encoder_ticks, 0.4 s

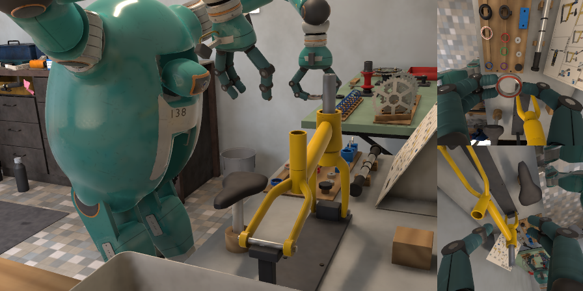R joints 105 83 -70 127 111 -70 -92, 385 -145 361, 12 33 -94, -94 34 0, 58, tips 0 -38 145, 12 37 147, -12 37 147. L joints 111 90 -100 126 -80 72 56, 377 289 251, 0 -1 -100, 100 2 0, 33, tips 0 25 129, 12 -25 130, -12 -25 130. Torso joints 464. Base. Camera 743 -920 522, -47 83 -30, 88 47 -6
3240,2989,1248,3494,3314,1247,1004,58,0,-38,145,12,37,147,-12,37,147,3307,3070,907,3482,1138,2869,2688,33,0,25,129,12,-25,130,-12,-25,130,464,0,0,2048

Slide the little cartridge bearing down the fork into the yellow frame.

3242,2991,1250,3496,3315,1246,1005,58,0,-37,145,12,37,147,-12,37,147,3420,2925,944,3383,1253,2940,2749,18,0,16,124,12,-16,127,-12,-16,127,463,0,0,2048
